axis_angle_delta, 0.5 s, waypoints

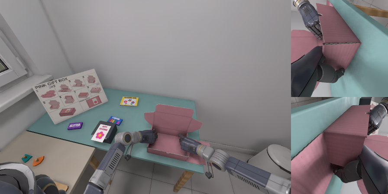R 515 -174 753, 78 -3 -63, -1 100 -6, 0, tips 18 38 123, 21 50 125, 4 49 123, -12 47 119, -28 89 109. L 511 56 756, 69 0 -73, 1 100 1, 4, tips 19 -46 122, 21 -65 124, 4 -66 124, -12 -66 121, -27 -67 109. Base. Camera 112 11 1448, 74 13 -66, 17 -99 0

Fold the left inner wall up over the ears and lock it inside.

right position: 0.2 -0.3 -0.3; rotation: -0.16 0.48 0.86 0.4; gripper: 0.0; thumb: 0.5 2.9 -1.4; index: -0.2 -2.0 -0.9; middle: 0.1 -0.9 -0.5; ring: 0.1 -0.5 -0.3; little: 0.1 -0.1 0.1
left position: 0.1 0.3 -1.8; rotation: -0.08 -0.92 -0.39 2.8; gripper: 0.0; thumb: 0.1 -2.5 -1.4; index: -0.1 1.4 -0.5; middle: 0.0 0.7 -0.2; ring: 0.0 0.4 -0.1; little: 0.0 0.0 0.0
base: 0.0 0.0 0.0
